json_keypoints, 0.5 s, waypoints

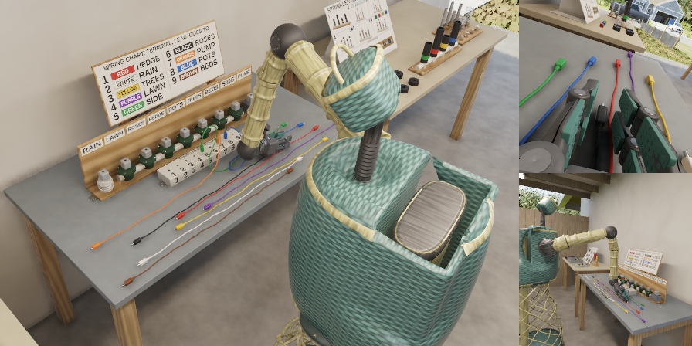R 612 -583 33, -12 -94 -31, -99 12 0, 28. Base. Camera -266 944 1355, 41 -64 -65, -82 -58 5
{"arm": {"points": [626.5, -469.2, 69.4, 636.1, -585.5, 32.5, 588.5, -579.5, 32.6]}, "base": [0.0, 0.0, 0.000]}

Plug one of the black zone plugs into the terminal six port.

{"arm": {"points": [626.2, -469.2, 68.9, 621.9, -583.7, 32.0, 602.1, -581.2, 32.1]}}
